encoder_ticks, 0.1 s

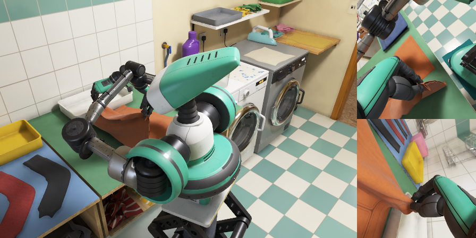R joints 76 42 -55 62 102 -55 -75, 702 -236 1009, 50 8 -87, 29 93 25, 0, tips 16 43 125, 22 56 127, 5 50 126, -13 47 122, -28 49 110. L joints 99 2 -68 98 97 -93 -8, 310 -133 1108, 12 30 -95, 24 92 32, 0, tips 15 -38 125, 22 -51 126, 4 -50 127, -13 -47 122, -28 -49 110. Torso joints 257. Base. Camera -334 727 1791, 41 -72 -55, -87 -49 0
2909,2528,1426,2754,3211,1427,1200,0,16,43,125,22,56,127,5,50,126,-13,47,122,-28,49,110,3177,2074,1277,3159,3148,987,1951,0,15,-38,125,22,-51,126,4,-50,127,-13,-47,122,-28,-49,110,257,0,0,2048

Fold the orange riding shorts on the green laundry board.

2896,2544,1443,2758,3230,1423,1181,0,17,65,115,20,39,121,5,43,123,-13,47,122,-28,49,110,3201,2023,1267,3111,3149,993,1957,0,22,-84,96,18,-24,112,5,-34,117,-13,-48,122,-28,-50,110,257,0,0,2048
